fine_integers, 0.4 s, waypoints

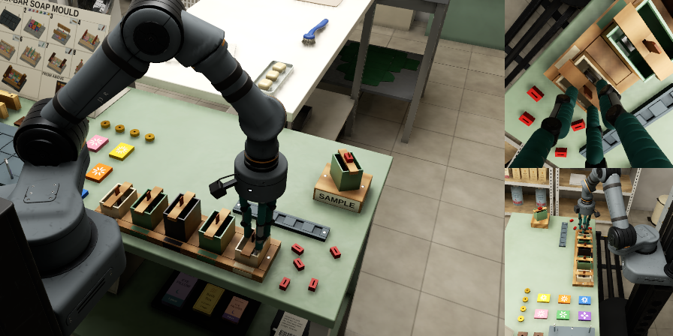R 353 -253 68, 0 0 -100, -1 100 0, 30. Base. Camera -326 -527 847, 71 31 -63, 42 -91 3
35272,-25282,6774,-204,31373,-25,3009,0,0,0

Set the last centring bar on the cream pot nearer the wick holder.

35289,-25236,6641,-344,31364,-30,27,-7,69,3
